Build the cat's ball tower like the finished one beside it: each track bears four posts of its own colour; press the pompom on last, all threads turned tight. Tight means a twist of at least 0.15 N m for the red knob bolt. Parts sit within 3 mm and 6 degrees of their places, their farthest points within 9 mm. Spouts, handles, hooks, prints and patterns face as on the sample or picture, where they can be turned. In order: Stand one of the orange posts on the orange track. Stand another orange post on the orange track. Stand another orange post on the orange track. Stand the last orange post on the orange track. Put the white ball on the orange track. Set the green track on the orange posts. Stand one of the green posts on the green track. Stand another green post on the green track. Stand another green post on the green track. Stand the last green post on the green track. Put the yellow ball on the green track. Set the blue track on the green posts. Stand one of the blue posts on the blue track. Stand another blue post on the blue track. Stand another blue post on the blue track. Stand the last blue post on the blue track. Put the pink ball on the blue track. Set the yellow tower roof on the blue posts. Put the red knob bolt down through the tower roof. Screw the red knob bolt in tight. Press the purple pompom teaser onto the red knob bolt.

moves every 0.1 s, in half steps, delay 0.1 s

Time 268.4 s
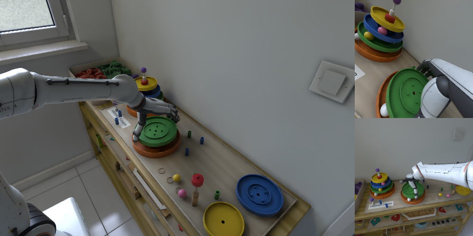C537 R478644423502600499569500573136t520467664i530668663m506670664r482665663l461657639e407545313

R499468497t501494497i500502498m500501498l498510491
R501454498l498507493
R501454498i499500500l499504496
R501468498
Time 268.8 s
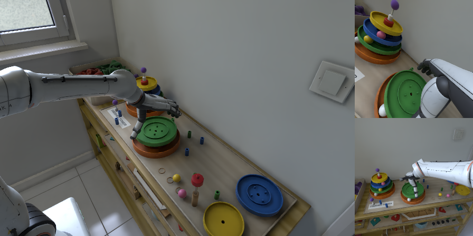C537 R478637423502600499569499573136t521460660i530671660m506672661r482673656l460666631e406545310

Ri500501500
hold
hold
hold
hold
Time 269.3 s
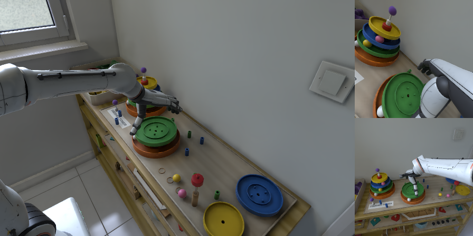C537 R478635423502600499569499573136t521460660i530672660m506672661r482673656l460668630e406545310

Rt500500501i500499501
Rt500505505i501494507m501497504r500488505l500499501
Rt503512509i502481514m502490509r500439506l501472517
Rt502518511i503482513m503482514r502397473l506420515
Rt502518509i502485509m502481512r503410441l510397474
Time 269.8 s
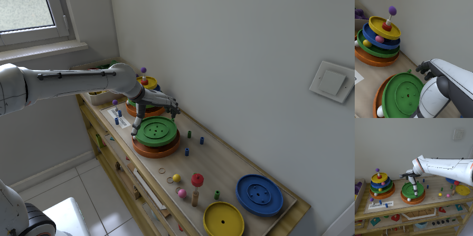C537 R478635423502600499569499573136t523472670i532657673m508662671r481601657l462626650e406545310

Rt500512505i501491504r504455444l508429437
Rt498506502r502490472l505475446
Rr501499492l501498480
Rr500500497l501500497
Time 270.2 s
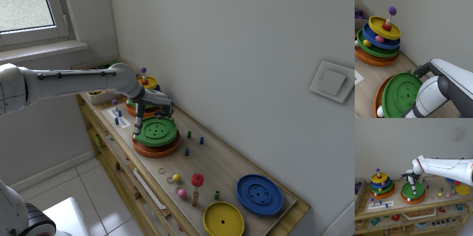C537 R478635423502600499569499573136t522484675i533649677m509649678r486557601l470555588e406545310

R510496498t499505501i500492501m500494500r500500493l500501497
R530490498t500511501i500486501m500488500r500500494
R556486496t500512501i500487500m500487500l500500498
R580484495t500513500i500489499m500487500
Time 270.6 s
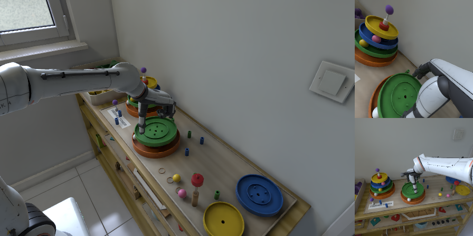C537 R484633423502600499568499573120t522495677i533634678m509638678r486557594l470556585e407545312

R596484495502500501500t500512500i500489500m500488500
R602484496502500501500t500512500i500487500m500488500
R604488497t500513500i500487500m500488500
R605496499500498500500t500512500i500488500m500488500
